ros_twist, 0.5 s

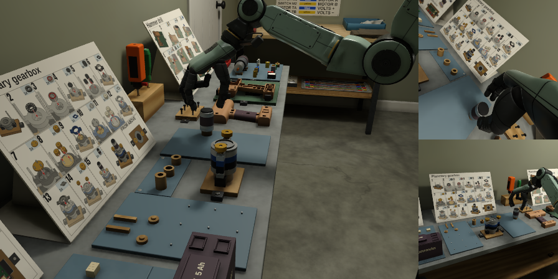R 556 -310 93, 0 0 -100, 100 -8 0, 52, tips 19 21 149, 31 92 150, 8 92 150, -13 49 79. Camera 753 659 437, -19 -89 -42, -98 21 0

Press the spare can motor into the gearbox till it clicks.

twist: {linear: {x: -0.001, y: 0.000, z: -0.048}, angular: {x: 0.00, y: 0.00, z: 0.00}}
gripper: {position: 0.052}
thumb: {thumb_x: 0.000, thumb_y: 0.000, thumb_z: 0.000}
index: {index_x: 0.000, index_y: 0.000, index_z: 0.000}
middle: {middle_x: 0.000, middle_y: 0.000, middle_z: 0.000}
ring: {ring_x: 0.000, ring_y: 0.000, ring_z: 0.000}
